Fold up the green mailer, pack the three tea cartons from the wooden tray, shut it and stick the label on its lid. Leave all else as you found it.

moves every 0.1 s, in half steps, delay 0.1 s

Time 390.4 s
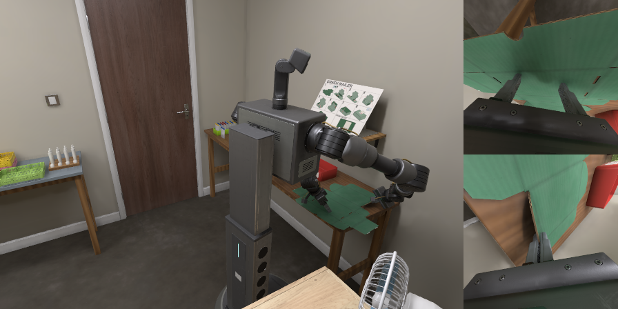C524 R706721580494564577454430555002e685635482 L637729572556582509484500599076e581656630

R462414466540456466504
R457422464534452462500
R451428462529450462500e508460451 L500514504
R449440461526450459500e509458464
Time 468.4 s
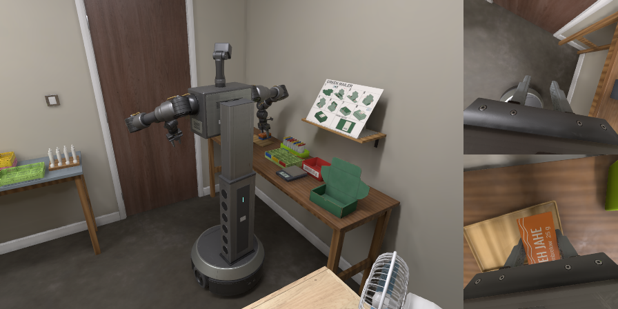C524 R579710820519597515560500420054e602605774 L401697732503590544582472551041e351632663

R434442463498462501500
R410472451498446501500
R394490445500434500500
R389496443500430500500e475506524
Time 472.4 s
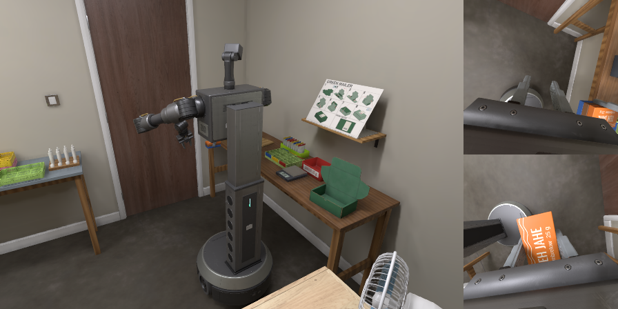C524 R473697725478597489459501591054e541618762 L428697720509590543588472540041e372632657

R504498498 B435503456
B433503456
B431503455
L499500498 B431503455
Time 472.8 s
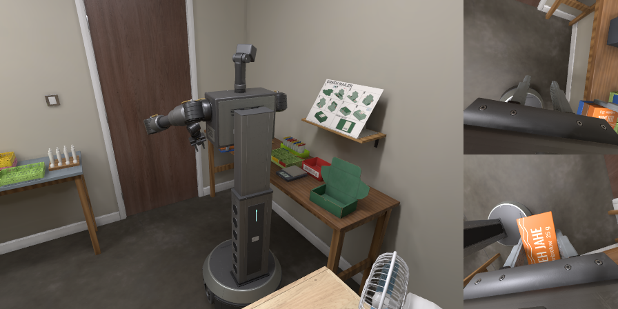C524 R499697703477597492472501596054e572618730 L454697705515590542592472527041e390632649

B431503454
L500500500 B432503456
B434503457
B438503458
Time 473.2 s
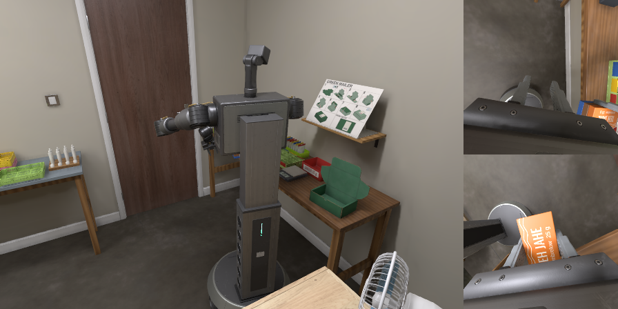C524 R523696676476597496486501599054e598618693 L478697684520590539595472514041e407632639

B441503461
B446502466
B452502470
B459502473
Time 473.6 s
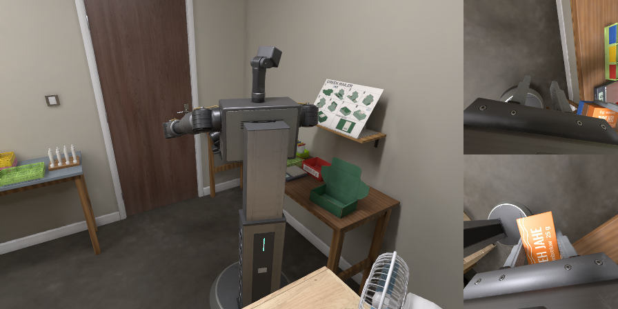C524 R539696651475597499497500600054e616618661 L496696665525590537596473502041e419632629

L497502503 B465501477
B472501484
R497500503 B480501488
B489501492
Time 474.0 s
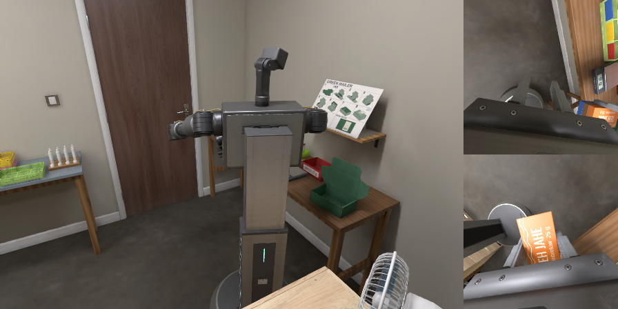C524 R547696636475597501504500600054e623618643 L505696653527590535596472496041e425632623

B496501496
B500501492
B500501483
B499501473
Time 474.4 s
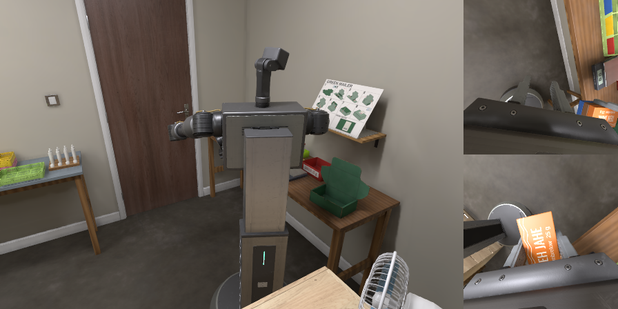C524 R548696635476597501506501600054e625618640 L506697652528590534596472494041e427632624

R505498496 B498501465
B497501458
B497501450
R500500500 L501500502 B497501444
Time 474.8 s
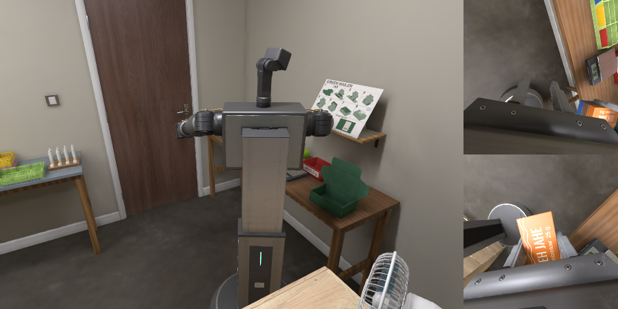C524 R560696632476597504517501599054e638618627 L521696653532590531595472483041e440632636

B496501438
B496501433
R503498497 L503498497 B496501428
B496501424
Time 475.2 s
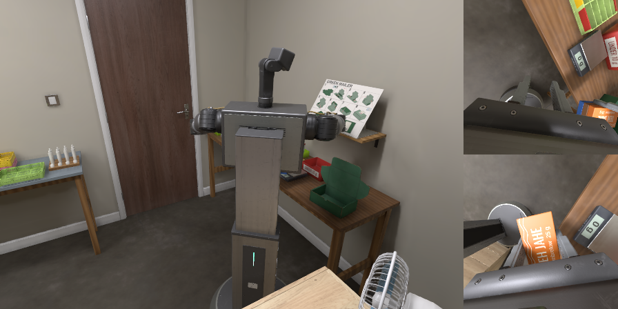C524 R579697624477597508536501593054e656618602 L545697653537590524590472465041e463632652

R500498500500502500500 B495501422
B495501421
R499498498 B496501420
B496501421
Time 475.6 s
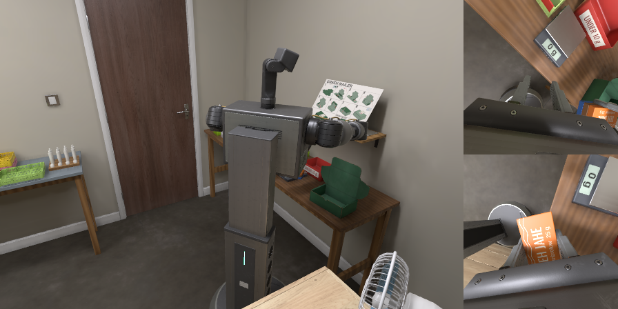C524 R600696608480597514558501581054e669618569 L574697645542590514578472445041e494632664

B496501422
R500500500 B496501425
B496501430
B497501435
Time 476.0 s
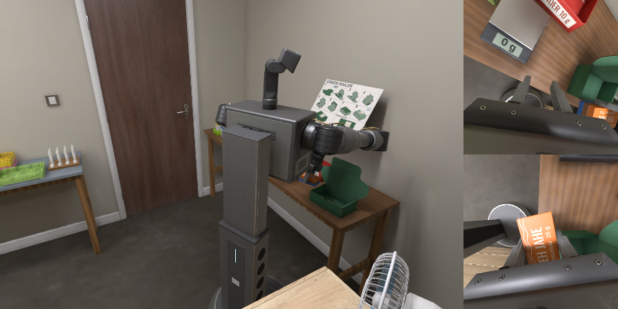C524 R616696589483597518576501565054e674618536 L599697631544590504563472428041e526632668

B497501441
B497501445
L498500501 B498501453
B499501463
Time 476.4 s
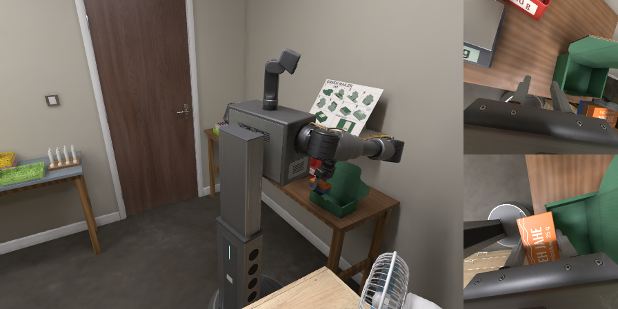C524 R625696573487597521586501551054e672618512 L615697617544590496549472418041e549632667

R499500503 B499501470
R497500503 B499501479
B500501489
R498498501500498500500 L496500502
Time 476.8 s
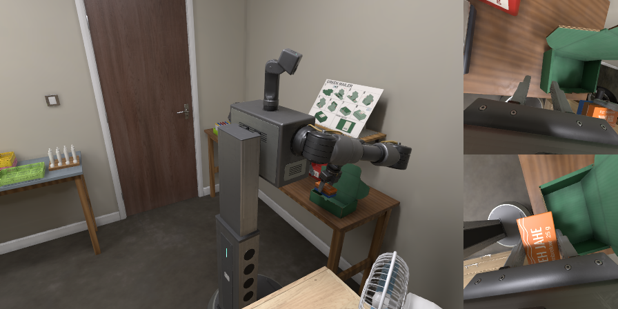C524 R628697565489597522590501544054e671618502 L622697610544590493543472414041e557632665

hold
L499500503
hold
hold
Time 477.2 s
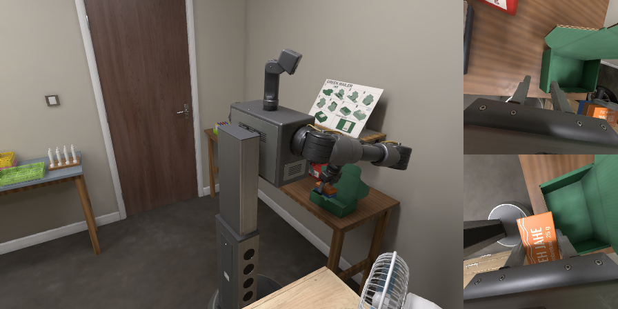C524 R628696565488597522590501544054e671618502 L622697610544590493543472414041e557632666

hold
hold
hold
R528514525500496500500 B500500500
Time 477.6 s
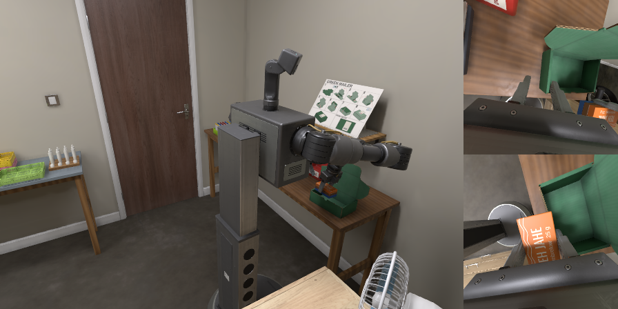C524 R628696565488597522590501544054e671618502 L622697610544590493543472414041e557632666

R556528550500490500500
R573536565500488500500
R572536563501488497500
R563540556501488497500
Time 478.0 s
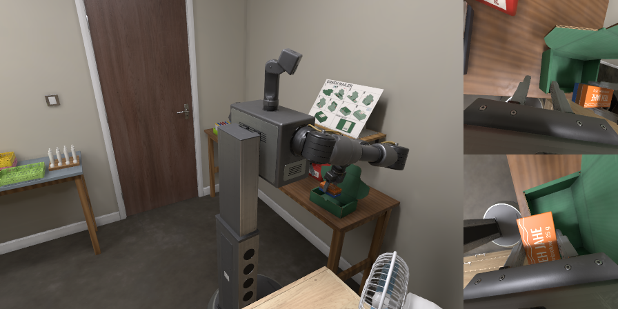C524 R640703576487597520586501551054e669620507 L622697610544590493543472414041e557632666

R552546545501490497500
R531560526
R513572510
R503578501
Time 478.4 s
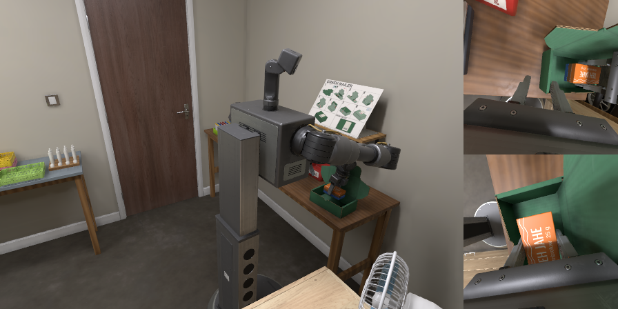C524 R648714582487597520584500555054e665625512 L622697610544590493543472414041e557632666

R500576500
R500558500
R499538498
R500518500
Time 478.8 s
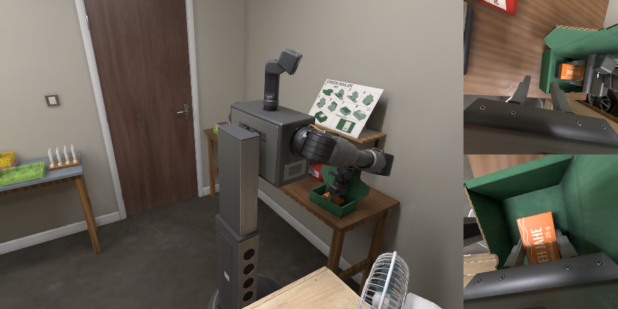C524 R648727582487597520584500555054e662632514 L622697610544590493543472414041e557632666

hold
hold
R498500501500500500510 L501508487479482496524
L502518473459462489500
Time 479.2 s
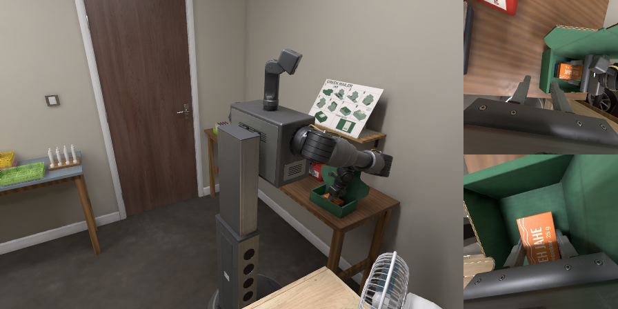C524 R648728582487597520584500555054e662633514 L622697609545589490546468417041e555633666

L502522469447452488500
R499492498 L502518473445452488500
R502456495 L504512483446454495500
R507416491 L507506495445454504500
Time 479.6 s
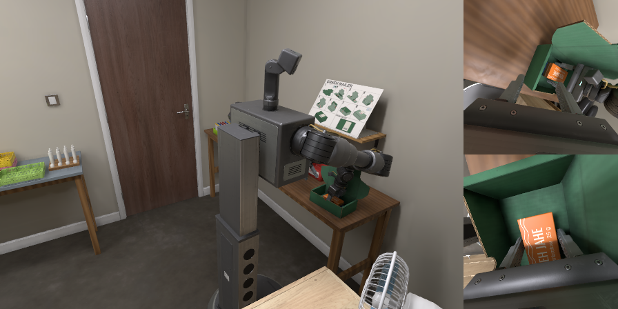C524 R647725582487597520584500555065e663631513 L622701604555580476565441452065e540645666

R509400485501506502500 L510498509445458513500
R510410478501516502500 L510494524443462520500
R511440465502536506500 L511488537444466526500
R513470453505556507500 L511482545444470532500
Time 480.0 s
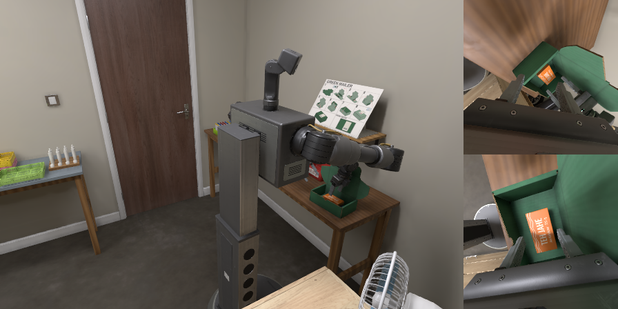C524 R649707578488597523590500544065e669622505 L624700608554575461580440496065e534645668

R515488444506568508500 L514478548442470533500
R516490441506572508500 L515476550441470536500
R517490443506572508500 L517478551443472535500
R518492445506572508500 L524480553446474532500
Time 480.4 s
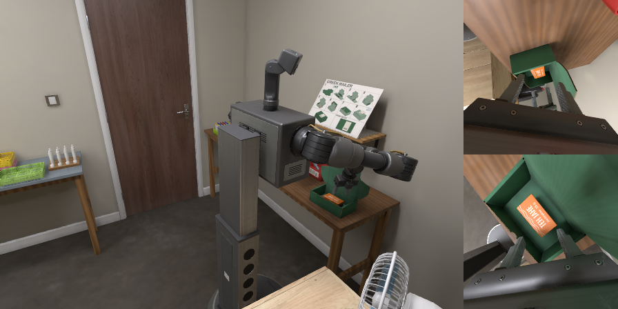C524 R653705566497595531600505497065e672625488 L628695618546567442588468533065e535642670

R520494450508570509500 L544484553455478528500
R526500459509570511500 L568488554462480523500
R538508477512572512500 L588492549469484520500
R549518497513570514500e494518470 L591498542475486517500
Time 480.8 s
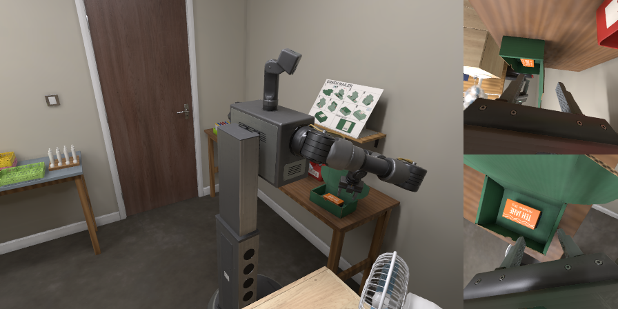C524 R658704559507593536586513450065e671629476 L640693629545557431586495551065e549639666

R556526513514566512500 L580498510485492511500
R556532520514562507500 L560500477494496507500
R540542518509546492500 L531502471
R525554513502530473500 L512500486
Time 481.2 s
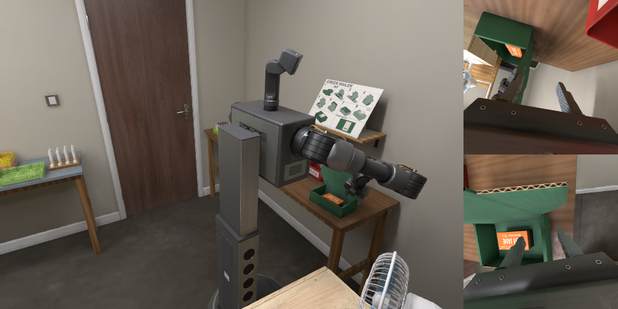C524 R669711561519590539558522421065e669634474 L653693627544554428584504554065e564636659

R512568512493516457500
R505570511489508453500
R501558506491502465500
R501542502496500480500
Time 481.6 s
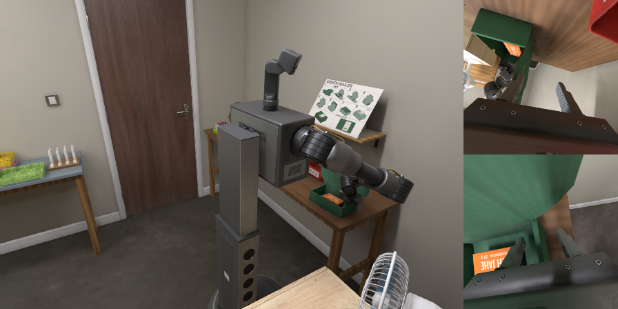C524 R670724563545583532554503416065e664644482 L653693627544554429584504555065e564636659

R500522500
hold
hold
hold
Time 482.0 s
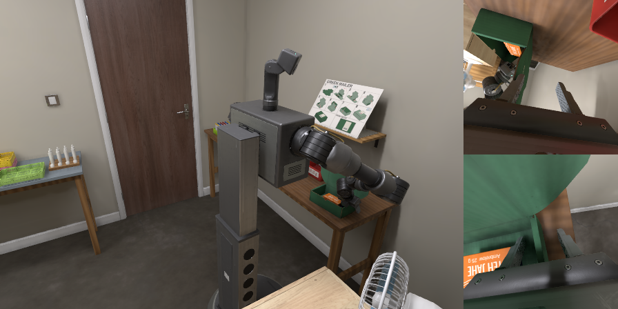C524 R671726563547583531554501416065e663645483 L652693627544555429584503555065e564636659

hold
hold
R500508500
R500508500 L502500499
hold
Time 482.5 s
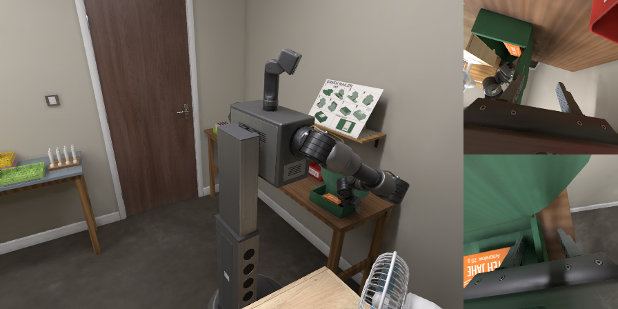C524 R671726563546583531554501416065e663646483 L653693627544555429584503555065e564636659

hold
R500508500500498496460 L502500499500500500478
R500508500500498496460
R500508500502498495460 L503500501
R500508500502498495460
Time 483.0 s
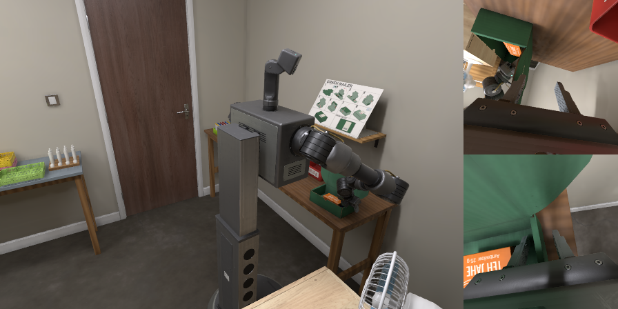C524 R671726563547583530554500416032e663646483 L653693627544555429584503555045e564636659

R500508500502498495468
hold
hold
hold
L495500493
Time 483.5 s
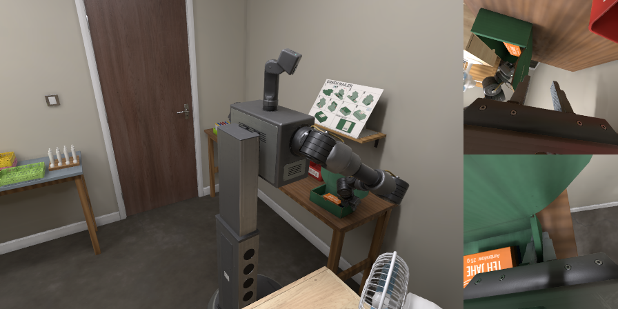C524 R671726563547583530554500416009e663646483 L653692627544555429584503555043e565636659

L483500485
L474500479500498500500
L468498477
L469498472
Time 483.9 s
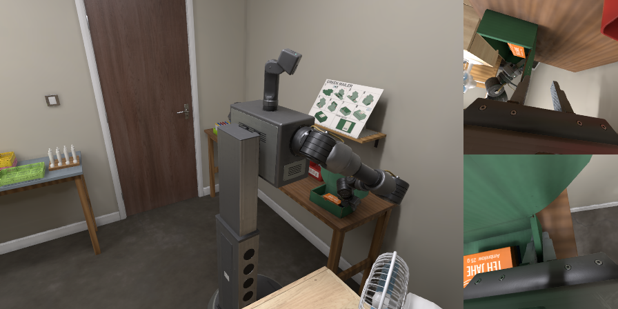C524 R670726563547583530554500416009e663646483 L648692623545555429583503555042e557640662

L473498466
L478500459
L486500452
L497500447e491514495
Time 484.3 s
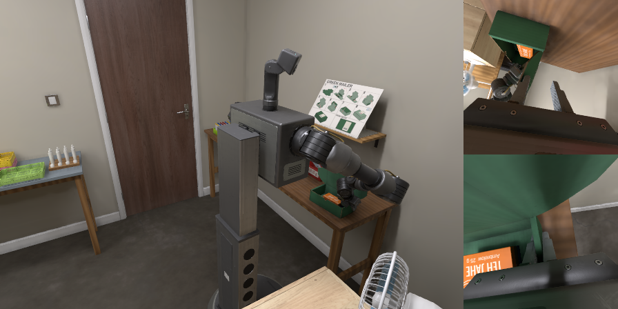C524 R670726563546583531555501416009e663645483 L643692616545555430583503555042e551644662

L509500444
L522500449
L530500459
L535500470
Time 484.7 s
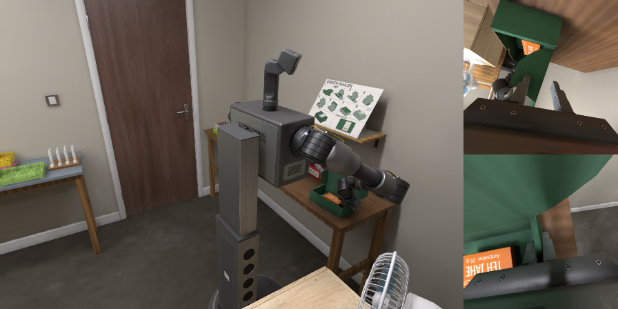C524 R671726563546583531554501416009e663646483 L645692607545555429583503555043e553646660

L537502480
L530502489
L517502495
hold
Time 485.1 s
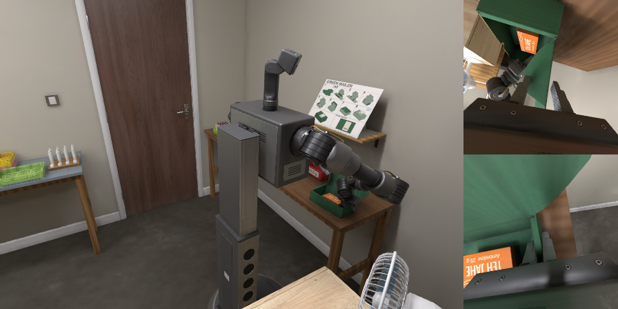C524 R671726563547583530554500416009e663646483 L651692604545555429583503555043e558646657

hold
hold
R499508503502498495510 L500500500500500500460
R499508503502498495508 L499500498500500500460
L502500499500500500460
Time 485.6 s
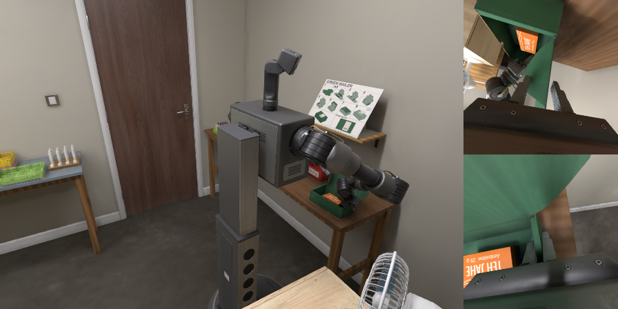C524 R671726563547583530554500416016e663646483 L650692604545555429584503555040e558646657

L505502502500500500490
L508502503500500500481
R499502503502498499500 L508502503
R496474502498498512500e511480506
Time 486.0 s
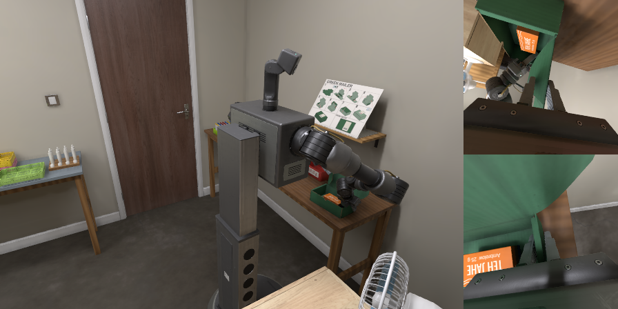C524 R670726563547583530554500416017e663646483 L651692604545554429584503555016e559646657

R493438499494498526500e523456514
R494418496500496537500e529448486
R495422493520496546500
R497442493527496538500
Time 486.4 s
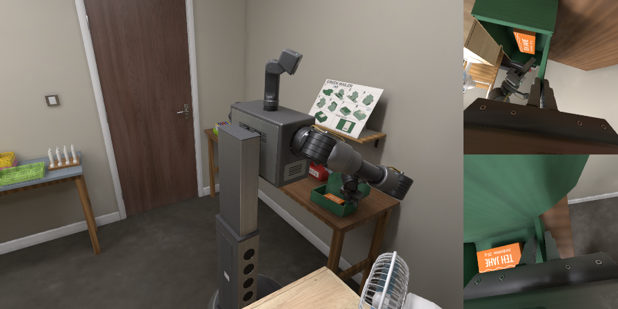C524 R669715563529591531554511417017e667638479 L652692605545554429584503555005e559645657

R500468496520498522500
R499490498
hold
hold
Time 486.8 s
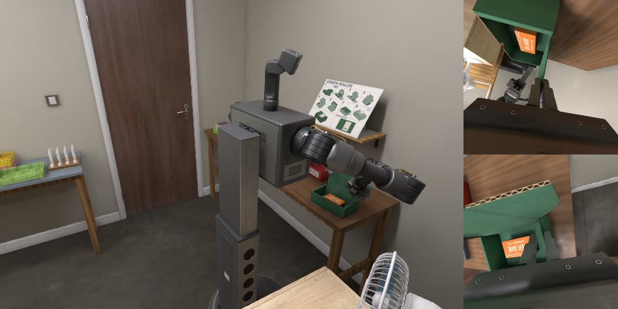C524 R669709561516590542552528420017e668636472 L652692604545554429584503555005e559646657

hold
hold
R501502497
hold
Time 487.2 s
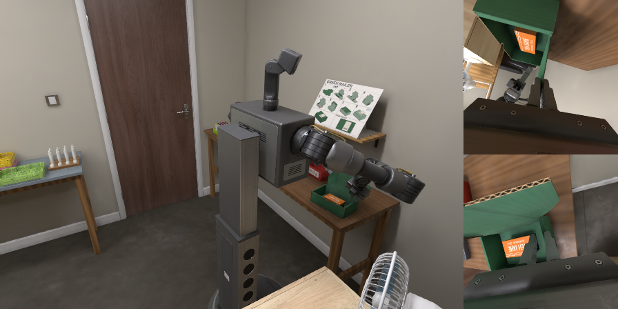C524 R669709562516590542553528420017e668636472 L652692604545555429583503555005e559645657

hold
hold
R520484476513502514494 L500502500500500500504
R540468455527504528500
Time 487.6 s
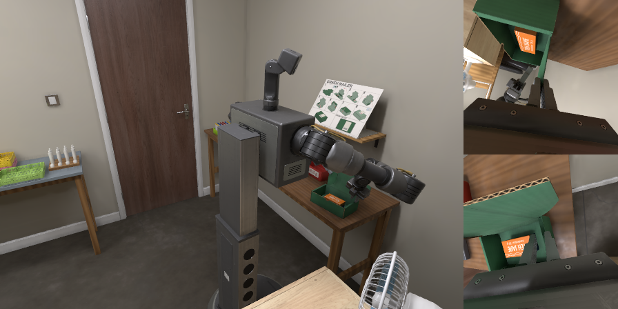C524 R669709561515589542552529420017e668636469 L652692604545554429584503555005e559646657

R555456440536506535500 L500502500
R556454442538504534497
R558456462535504531500
R561460491531504528497
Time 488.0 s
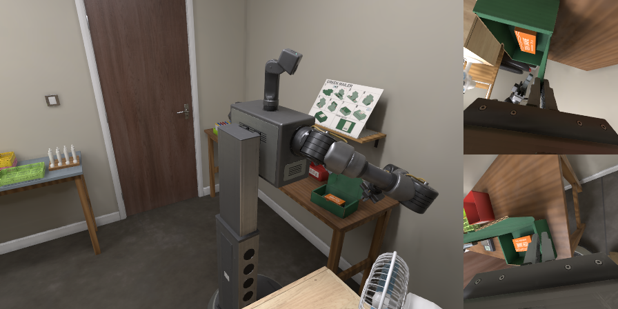C524 R680701550498579562540557428006e665632448 L652692604545554429584503555005e559646657

R565468525526502526500
R562472548520502522500
R527478564512502512500
R486484565505502507500
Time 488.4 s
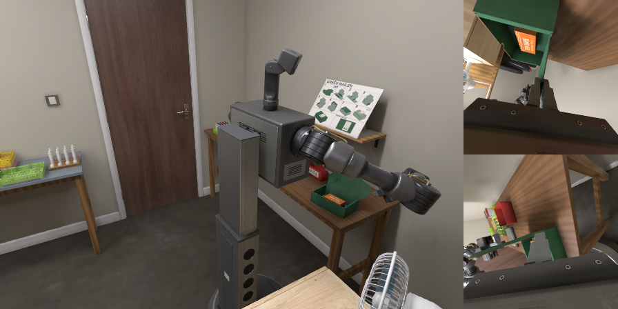C524 R692695555487566574528574439000e667632455 L652692604545554429583503555005e559646657

R456490530498504510500
R444494487493508514500
R440498467490510517500 L497502499503500497500
R439500474488510518500 L496502495506498493500
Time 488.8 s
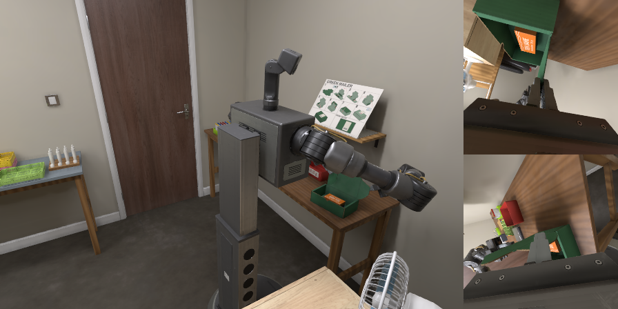C524 R684693559485566573520575436000e666634453 L651692604545554429584503554005e559646657

R435504486489510520500 L491502493510498487500
R434508498489510520500 L486502493512498482500
R433516507488508518500 L482506488518498475500
R437522509488508518500 L477508486523498468500
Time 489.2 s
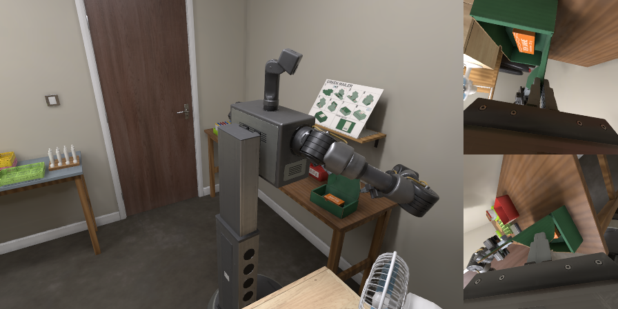C524 R671694557481570569505571430000e664636451 L649692603550554432584490554005e552649658

R450528504488510518500 L475512482527498462504
R464532496488510518500e497510508 L474516480529498460500
R474532489488510518500 L474520480529498460500
R481528486487510516500 L474522480529498460500
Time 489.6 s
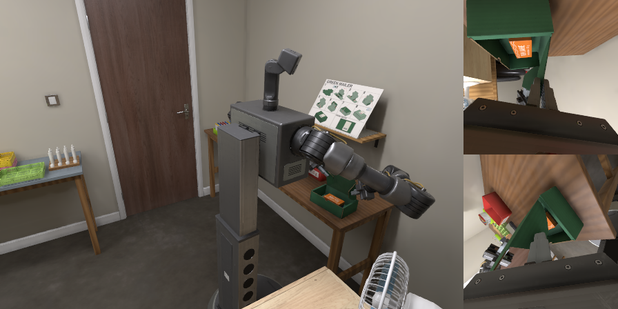C524 R662699557477573565492565424000e663638453 L644694599564551443577459549005e539656658

R486524487487512516500 L477526482529498460500
R488520488487512516500 L477530482529500460500
R489526489488512518500 L478532483529500460500
R493526490487512516500 L480532484527500462500
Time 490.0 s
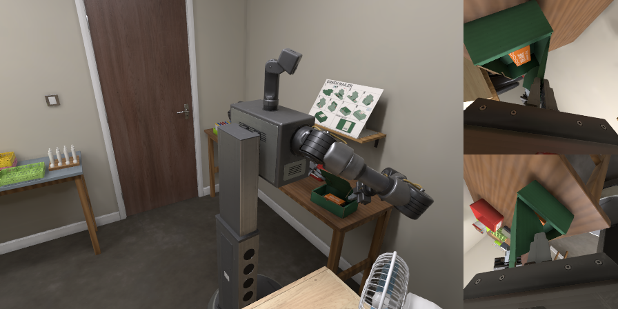C524 R659704554474575560478556420000e663640454 L639698596578541452561431539005e526665653

R512486493493514514500 L487524490518498477500
R532438497499518509500 L494514496509500492500
R528414505502520506500
R506422515501522506500 L500504500501500502500
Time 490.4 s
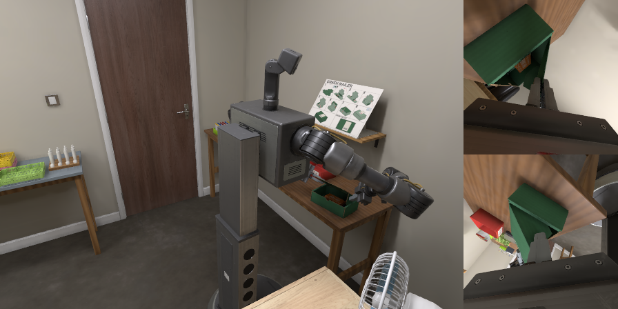C524 R662699553474575561465551422000e664636452 L637701594583534456549419531005e522668650

R465438535501522508500
R430450551503522507500
R411462562503520507500
R408470565503518507500
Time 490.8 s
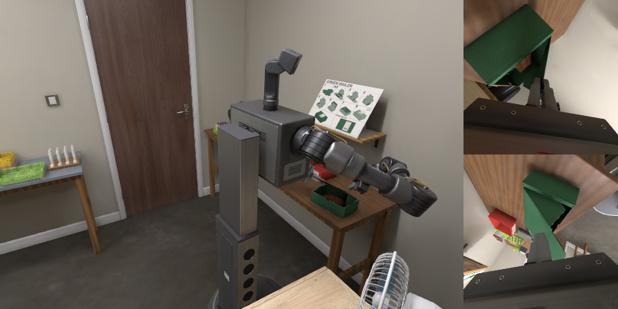C524 R653687560480573565451550428000e664637455 L637701594583534456549419531005e522668650

R414482569503516507500
R421494570503514507500e497530575
R422500572503514507500
R429500567502512506500
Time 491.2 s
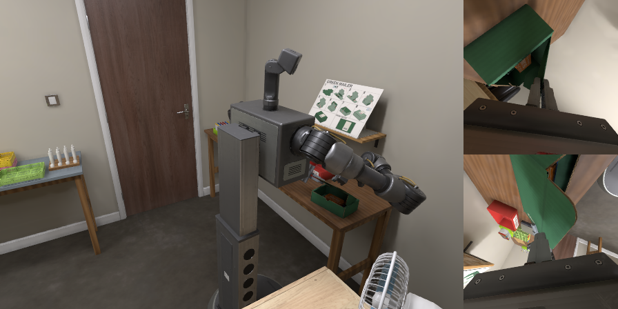C524 R636684574484571568441548435000e664644470 L637701594583534456549419531005e522668650

R453500544502508504500
R481500517
hold
hold
